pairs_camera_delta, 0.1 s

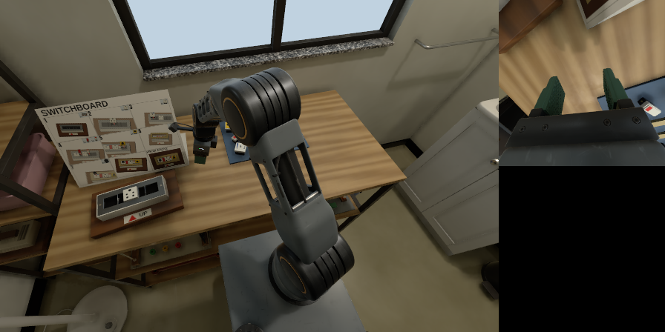R -178 -48 771, -26 56 79, -1 -82 57, 60. Base. Camera 713, 0 -57 -82

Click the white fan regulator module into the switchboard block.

position x=+55 y=-28 z=+23 rotation rx=+0.0 ry=+6.0 rz=+2.5
